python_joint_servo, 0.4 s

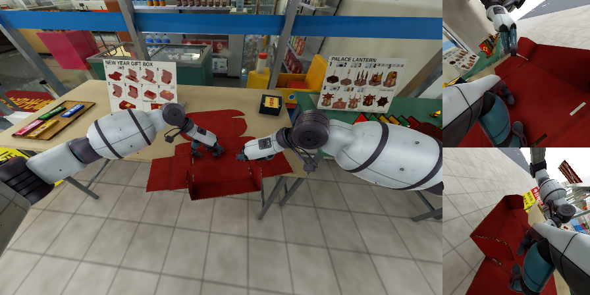R joints 85 62 -65 128 73 -52 -35, 594 -125 869, 38 0 -92, 0 100 0, 13, tips 24 35 133, 26 82 135, 8 54 92. L joints 88 44 -69 102 92 -63 -41, 667 64 802, -1 -2 -100, -1 100 -2, 29, tips 24 -24 133, 25 -92 135, 9 -54 93. Torso joints 396. Base. Head 0 48. Camera 226 0 1345, 67 0 -74, 0 -100 0
right.servo_j([1.476, 1.074, -1.138, 2.242, 1.280, -0.908, -0.619])
right.gripper.move(0.013)
right.move_thumb(0.024, 0.035, 0.133)
right.move_index(0.026, 0.082, 0.135)
right.move_middle(0.008, 0.054, 0.092)
left.servo_j([1.543, 0.764, -1.200, 1.781, 1.604, -1.098, -0.718])
left.gripper.move(0.029)
left.move_thumb(0.024, -0.024, 0.133)
left.move_index(0.025, -0.092, 0.135)
left.move_middle(0.009, -0.054, 0.093)
torso.move(0.396)
base.move(0.000, 0.000, 0.000)
head.move(0.000, 0.837)

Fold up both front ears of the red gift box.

right.servo_j([1.566, 1.052, -1.086, 2.154, 1.479, -1.004, -0.689])
right.gripper.move(0.022)
right.move_thumb(0.024, 0.027, 0.134)
right.move_index(0.025, 0.088, 0.135)
left.servo_j([1.566, 0.792, -1.162, 1.766, 1.657, -1.150, -0.752])
left.gripper.move(0.032)
left.move_thumb(0.025, -0.023, 0.133)
left.move_index(0.024, -0.096, 0.137)
left.move_middle(0.009, -0.055, 0.093)
torso.move(0.395)
